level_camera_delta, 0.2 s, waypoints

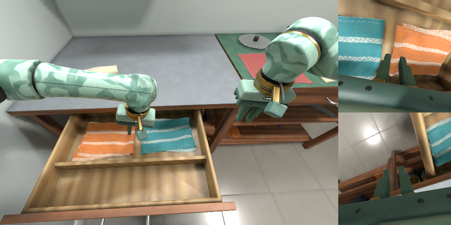R 227 326 235, 0 100 0, -99 0 13, 18. L -128 426 244, -27 96 -1, -96 -27 -4, 18. Base. Head -3 52. Camera 1157, 0 79 62, 100 0 0

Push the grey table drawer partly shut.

R500500500 L498480488500500492500 B500500500 E500500
